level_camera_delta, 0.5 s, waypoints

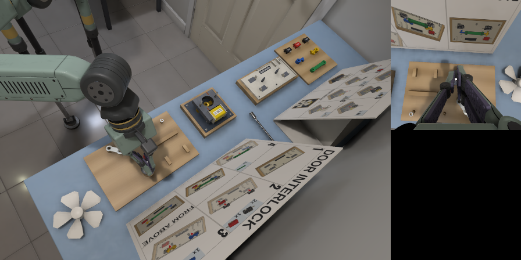R -29 561 161, 27 91 -32, -76 0 -64, 4. Camera 642, 14 90 42, 99 -16 0

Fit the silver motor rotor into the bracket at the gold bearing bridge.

R540443553498484501496
